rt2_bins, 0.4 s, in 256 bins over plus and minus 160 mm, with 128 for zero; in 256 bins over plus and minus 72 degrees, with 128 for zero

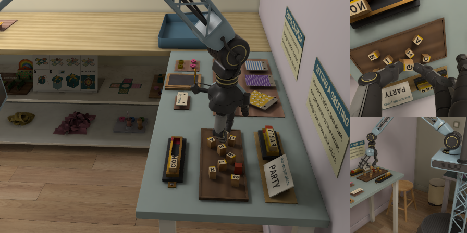R 789 149 98, 5 8 -100, 52 85 10, 18, tips 0 -22 176, 30 109 169, 0 19 178, -30 106 170. Base. Camera 570 -680 731, 7 82 -56, 99 -10 -3

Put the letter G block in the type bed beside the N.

0 51 123 128 128 129 55 250 128 128 128 128 127 129 128 128 128 128 128 128 128 128 128
